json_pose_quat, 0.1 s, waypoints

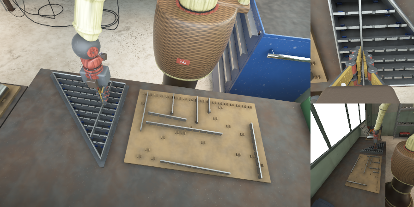R 457 -289 58, 0 0 -100, 9 -100 0, 3. Camera 856 15 714, -55 -11 -83, -26 97 4
{"arm": {"position": [0.457, -0.289, 0.058], "rotation": [0.001, -0.999, -0.047, 0.001], "gripper": 0.003}}

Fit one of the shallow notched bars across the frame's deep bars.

{"arm": {"position": [0.457, -0.290, 0.058], "gripper": 0.013}}
